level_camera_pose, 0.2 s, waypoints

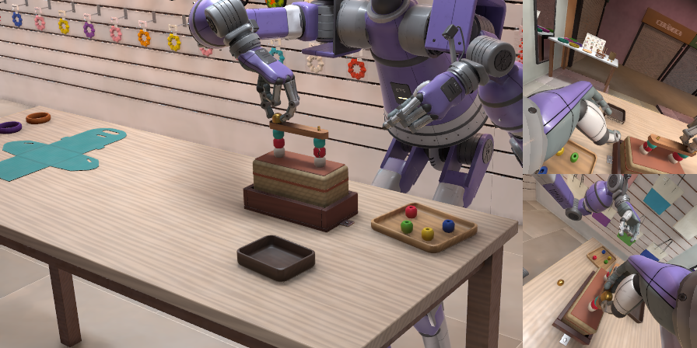R 6 531 1696, 0 100 0, 81 0 -59, 22, tips 15 29 123, 24 66 125, 6 67 124, -10 42 57. L 219 510 1557, -78 57 25, 30 0 95, 22, tips 15 -21 125, 15 -73 125, 6 -44 74, -10 -40 66. Base. Camera 736, -2 36 93, 100 5 0
R502633674500600500581500441022t500500500i500500500m500500500r500500500 L555627639422557525530500595022t500500500i500500500m500500500r500500500 B500500500

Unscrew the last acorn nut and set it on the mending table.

R501633674500600500531500405027t500498500i500502500m500501501r500498508 L555627639422558524530501595021m500500499
